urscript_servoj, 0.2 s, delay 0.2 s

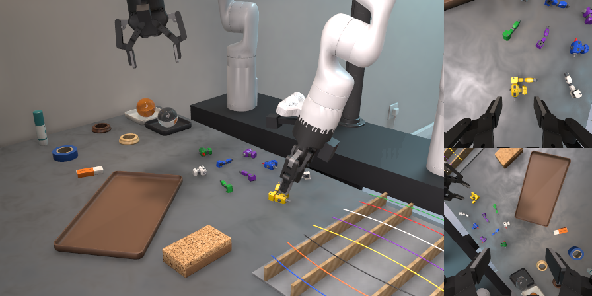R joints 20 27 7 79 -12 73 39, 530 -148 1010, -1 15 -99, 76 -64 -11, 85. L joints 3 35 -15 124 -29 15 -91, 421 147 789, 7 -30 -95, -97 -24 0, 52. Camera 1137 661 1248, -64 -65 -41, -70 71 -1
servoj([0.3510, 0.4663, 0.1187, 1.3810, -0.2127, 1.2761, 0.6808]) # right
rq_move(0) # right
servoj([0.0575, 0.6140, -0.2663, 2.1640, -0.5082, 0.2600, -1.5896]) # left
rq_move(99) # left

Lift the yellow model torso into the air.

servoj([0.0615, 0.6946, -0.2955, 2.1620, -0.5312, 0.1724, -1.5759]) # left
